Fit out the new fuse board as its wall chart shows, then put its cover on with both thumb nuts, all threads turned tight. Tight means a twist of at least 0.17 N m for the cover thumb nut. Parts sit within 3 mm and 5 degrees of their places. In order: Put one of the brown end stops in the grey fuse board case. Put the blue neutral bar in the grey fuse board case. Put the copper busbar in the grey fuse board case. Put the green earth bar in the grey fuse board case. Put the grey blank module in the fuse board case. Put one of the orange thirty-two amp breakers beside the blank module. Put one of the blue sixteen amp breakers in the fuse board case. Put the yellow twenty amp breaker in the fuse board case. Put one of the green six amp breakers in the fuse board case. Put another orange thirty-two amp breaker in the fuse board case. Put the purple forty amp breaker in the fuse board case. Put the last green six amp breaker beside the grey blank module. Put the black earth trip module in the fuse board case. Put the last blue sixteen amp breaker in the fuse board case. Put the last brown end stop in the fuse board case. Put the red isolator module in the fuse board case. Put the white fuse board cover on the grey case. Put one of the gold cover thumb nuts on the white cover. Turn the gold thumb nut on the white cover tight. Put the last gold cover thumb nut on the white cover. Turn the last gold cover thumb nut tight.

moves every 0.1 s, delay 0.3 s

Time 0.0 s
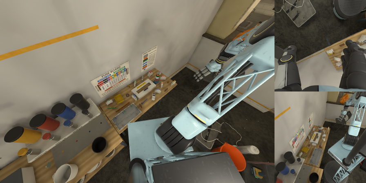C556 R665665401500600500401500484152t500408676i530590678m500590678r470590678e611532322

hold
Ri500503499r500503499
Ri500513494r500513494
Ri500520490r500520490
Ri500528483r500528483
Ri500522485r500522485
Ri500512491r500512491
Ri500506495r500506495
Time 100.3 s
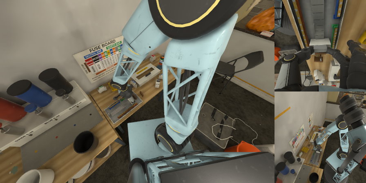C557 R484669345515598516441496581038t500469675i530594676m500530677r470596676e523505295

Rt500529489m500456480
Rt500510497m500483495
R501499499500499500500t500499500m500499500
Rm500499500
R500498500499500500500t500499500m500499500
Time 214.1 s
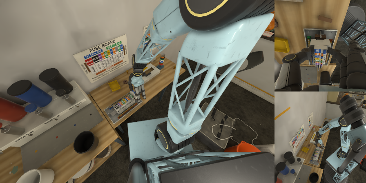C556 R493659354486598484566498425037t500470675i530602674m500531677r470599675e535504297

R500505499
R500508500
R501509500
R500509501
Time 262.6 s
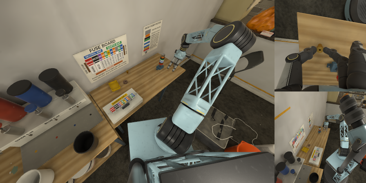C557 R608672455497600497432496427020t500476676i530607671m500519678r470612667e605554352

R452491458500482500500
R450496457499482500500r500497501
R450498457499482500500r500498501
R451500457499482501500r500497501e489479478
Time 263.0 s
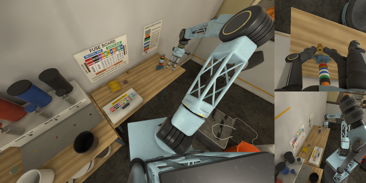C556 R595660443498600497445497416020t500476676i530602674m500519678r470604672e600539341

R451500457499481501500e489481479
R451499457499481501500
R450499457499482500500r500496501
R450499457499482501500
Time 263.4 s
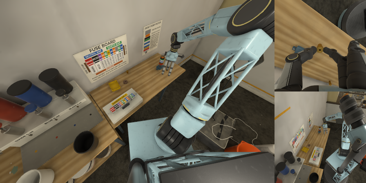C556 R574659425500600497469497405020t500476676i530602674m500519678r470600674e594528331

R450500457499482501500
R451500457499482501500
R450499457500482501500
R450499458500482501500
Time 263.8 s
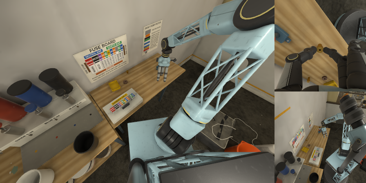C556 R554659407501600497495497400020t500476676i530602674m500519678r470595676e587520323

R450499458499482501500
R450500458499482500500
R450500457499482500500
R450499457499482501500e492497497
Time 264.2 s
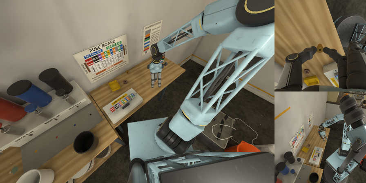C556 R534659389501600497521497402020t500477676i530602674m500519678r470594676e578514316

R451499458499482501500e498500502
R456499461499483501500
R460500465499485501500
R470499476500489501500
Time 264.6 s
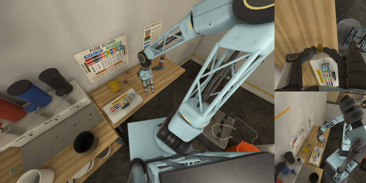C556 R513659371503600497546496411020t500477676i530602674m500519678r470594676e571510313

R483500486500494501500
R492499494499497501500e503503506
R496500498e508505508
Re507504506
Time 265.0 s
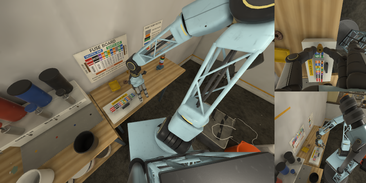C556 R498659357503600498563496423020t500477676i530602674m500519678r470594676e566510313

hold
hold
R503499502501500501500e506501501
R506500504e511502502
